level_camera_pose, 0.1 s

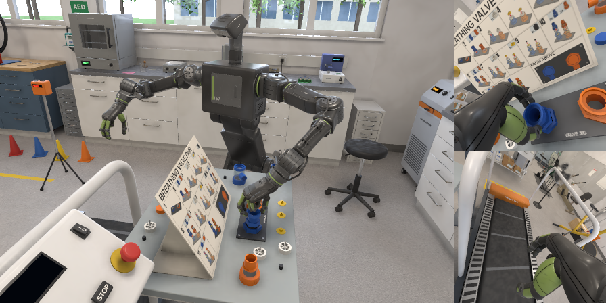R -487 511 1239, 2 100 -3, -62 -1 -78, 64, tips 15 7 124, 24 86 126, 6 86 125, -10 41 66, -22 39 59. L 107 609 825, 2 100 2, 99 -2 10, 42, tips 15 -18 124, 24 -76 125, 6 -75 125, -10 -43 56, -22 -42 51. Base. Camera 692, 1 43 90, 100 -3 0
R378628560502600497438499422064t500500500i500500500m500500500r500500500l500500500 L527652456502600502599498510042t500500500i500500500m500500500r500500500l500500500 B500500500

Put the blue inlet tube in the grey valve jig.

L527654456502600503599498510027t502481496i499510498m500508498
